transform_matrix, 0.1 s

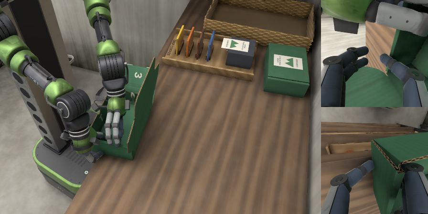R 455 -236 840, 5 37 -93, -35 88 33, 5, tips 0 -8 144, 12 15 146, -12 14 146. L 520 -220 925, 48 -76 -44, -10 45 -89, 20, tips 0 18 145, 12 -19 147, -12 -19 146. Base. Camera 933 -601 1687, -36 56 -74, 84 54 0
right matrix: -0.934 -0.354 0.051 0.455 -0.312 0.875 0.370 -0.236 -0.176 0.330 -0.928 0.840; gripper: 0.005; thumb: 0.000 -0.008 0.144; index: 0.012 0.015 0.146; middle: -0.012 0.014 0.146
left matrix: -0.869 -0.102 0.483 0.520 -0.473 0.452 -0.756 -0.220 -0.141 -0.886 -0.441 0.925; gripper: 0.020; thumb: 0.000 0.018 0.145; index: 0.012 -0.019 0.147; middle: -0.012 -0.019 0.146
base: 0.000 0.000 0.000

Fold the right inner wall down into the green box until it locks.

right matrix: -0.934 -0.353 0.047 0.455 -0.312 0.874 0.372 -0.237 -0.173 0.333 -0.927 0.840; gripper: 0.000; thumb: 0.000 -0.004 0.143; index: 0.012 0.010 0.143; middle: -0.012 0.005 0.142
left matrix: -0.871 -0.110 0.479 0.517 -0.472 0.458 -0.754 -0.212 -0.136 -0.882 -0.450 0.908; gripper: 0.055; thumb: 0.000 0.052 0.148; index: 0.012 -0.020 0.147
